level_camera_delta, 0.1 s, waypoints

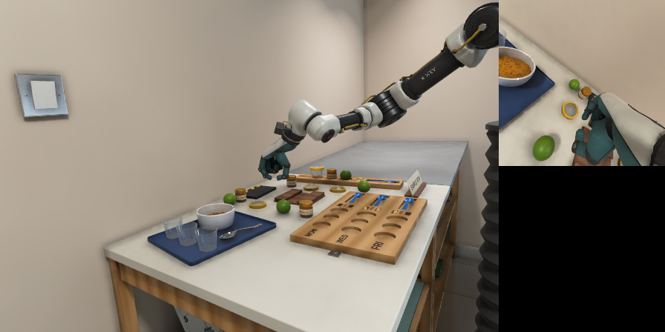R 62 228 934, 1 100 -1, -77 1 63, 9, tips 18 30 106, 17 65 108, 7 44 74, -10 40 66, -21 39 59. Base. Camera 316, -1 18 98, 100 7 0

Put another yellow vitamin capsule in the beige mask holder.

R431501570500499501501t500500500i500501500m500500500r500500499l500500500 B500500500
